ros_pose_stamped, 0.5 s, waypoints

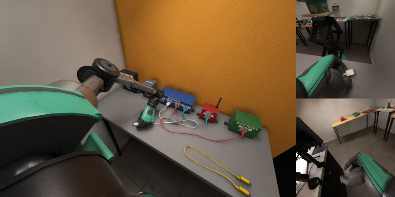R 610 -402 240, 77 -13 -63, -28 -95 -15, 10, tips 15 29 124, 15 65 125, 7 44 74, -10 40 66, -21 39 60. L 329 398 14, -35 40 -85, 76 65 0, 16, tips 16 -25 124, 16 -68 126, 7 -44 74, -10 -40 66, -21 -39 60. Base. Head 43 38. Camera 85 59 552, 55 54 -64, 69 -73 -3
right_pose: {position: {x: 0.6104, y: -0.4024, z: 0.2396}, orientation: {x: -0.887, y: 0.162, z: -0.432, w: 0.004}}
right_gripper: {position: 0.0099}
right_thumb: {thumb_x: 0.0154, thumb_y: 0.0293, thumb_z: 0.1240}
right_index: {index_x: 0.0155, index_y: 0.0645, index_z: 0.1254}
right_middle: {middle_x: 0.0067, middle_y: 0.0437, middle_z: 0.0740}
right_ring: {ring_x: -0.0098, ring_y: 0.0403, ring_z: 0.0659}
right_little: {little_x: -0.0215, little_y: 0.0390, little_z: 0.0596}
left_pose: {position: {x: 0.3293, y: 0.3976, z: 0.0142}, orientation: {x: -0.405, y: -0.871, z: -0.115, w: 0.252}}
left_gripper: {position: 0.0158}
left_thumb: {thumb_x: 0.0161, thumb_y: -0.0251, thumb_z: 0.1242}
left_index: {index_x: 0.0157, index_y: -0.0682, index_z: 0.1257}
left_middle: {middle_x: 0.0066, middle_y: -0.0435, middle_z: 0.0743}
left_ring: {ring_x: -0.0097, ring_y: -0.0405, ring_z: 0.0665}
left_little: {little_x: -0.0212, little_y: -0.0394, little_z: 0.0600}
base: {forward: 0.0000, left: 0.0000, turn_left: 0.000}
head: {pan: 0.756, tilt: 0.655}

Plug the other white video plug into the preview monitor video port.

right_pose: {position: {x: 0.6112, y: -0.4015, z: 0.2398}, orientation: {x: -0.888, y: 0.163, z: -0.429, w: 0.003}}
right_gripper: {position: 0.0103}
right_thumb: {thumb_x: 0.0155, thumb_y: 0.0294, thumb_z: 0.1241}
right_index: {index_x: 0.0153, index_y: 0.0639, index_z: 0.1254}
right_middle: {middle_x: 0.0066, middle_y: 0.0439, middle_z: 0.0736}
right_ring: {ring_x: -0.0099, ring_y: 0.0404, ring_z: 0.0657}
right_little: {little_x: -0.0214, little_y: 0.0391, little_z: 0.0595}
left_pose: {position: {x: 0.3290, y: 0.3983, z: 0.0120}, orientation: {x: -0.405, y: -0.872, z: -0.114, w: 0.251}}
left_gripper: {position: 0.0052}
left_thumb: {thumb_x: 0.0153, thumb_y: -0.0315, thumb_z: 0.1243}
left_index: {index_x: 0.0159, index_y: -0.0589, index_z: 0.1254}
left_middle: {middle_x: 0.0066, middle_y: -0.0435, middle_z: 0.0742}
left_ring: {ring_x: -0.0097, ring_y: -0.0405, ring_z: 0.0666}
left_little: {little_x: -0.0210, little_y: -0.0394, little_z: 0.0601}
base: {forward: -0.0001, left: 0.0006, turn_left: 0.000}
